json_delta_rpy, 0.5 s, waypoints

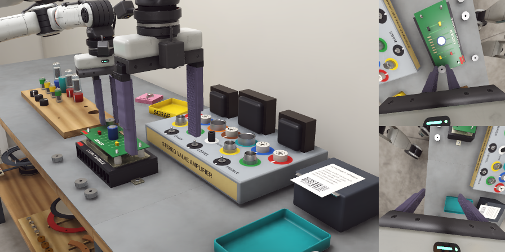R 524 -202 1017, 0 0 -100, 91 42 0, 108. L 425 204 910, 1 -1 -100, -97 -22 0, 24. Camera 467 -850 1288, 14 92 -36, 99 -16 -3

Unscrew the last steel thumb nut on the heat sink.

{"right": {"position": {"x": 0.0, "y": 0.0, "z": -0.2}}, "left": {"position": {"x": 0.6, "y": 0.9, "z": 0.0}, "rotation": {"roll": 0.3, "pitch": 0.2, "yaw": -12.7}, "grip": 0.27}}
